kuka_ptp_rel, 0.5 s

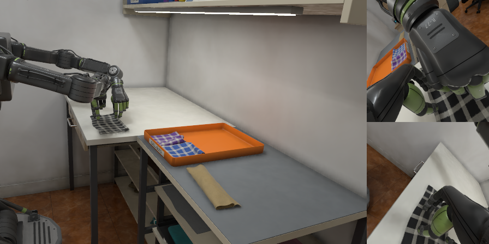R joints 75 21 -88 91 88 -51 -25, 447 57 845, 5 0 -100, 0 100 0, 35, tips 13 7 124, 21 57 126, 4 57 125, -10 40 66, -22 39 59. L joints 78 24 -87 67 112 -60 -57, 544 37 848, 0 -1 -100, 0 100 -1, 34, tips 13 -7 125, 21 -57 125, 4 -57 125, -10 -40 66, -21 -39 60. Torso joints 385. Base. Camera 190 -1460 1318, 42 86 -30, 91 -42 7

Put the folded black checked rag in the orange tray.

R: PTP_REL {A1 -2.60, A2 -0.69, A3 -0.85, A4 -1.86, A5 -1.52, A6 1.82, A7 -1.47}
R: GRIP(34.9)
L: PTP_REL {A1 -2.69, A2 -1.62, A3 0.38, A4 -3.38, A5 -0.61, A6 0.90, A7 -2.77}
L: GRIP(34.8)
